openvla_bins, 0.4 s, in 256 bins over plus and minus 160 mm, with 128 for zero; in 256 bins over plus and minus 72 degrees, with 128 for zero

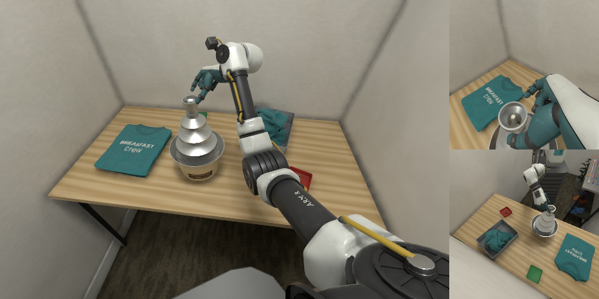R -101 -194 677, -61 68 41, -31 -68 66, 47, tips 15 4 124, 15 89 125, 6 44 74, -10 40 64, -22 40 58. Base. Head -23 46. Camera 751, 0 -70 -72

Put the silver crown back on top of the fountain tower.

179 93 96 128 124 124 182 128 115 126 128 142 126 128 128 128 128 128 129 128 127 129 128 128 128 128 128
